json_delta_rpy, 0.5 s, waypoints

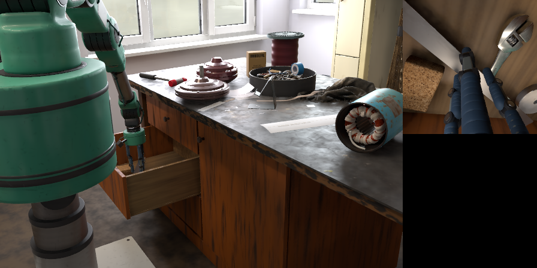R 490 688 38, 1 -5 -100, 86 -51 3, 45. Camera -132 -1014 883, 47 81 -35, 86 -51 -4

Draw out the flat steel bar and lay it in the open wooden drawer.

{"arm": {"position": {"x": 0.0, "y": 1.1, "z": -22.1}, "rotation": {"roll": 0.5, "pitch": 1.8, "yaw": -0.3}, "grip": 0.26}}
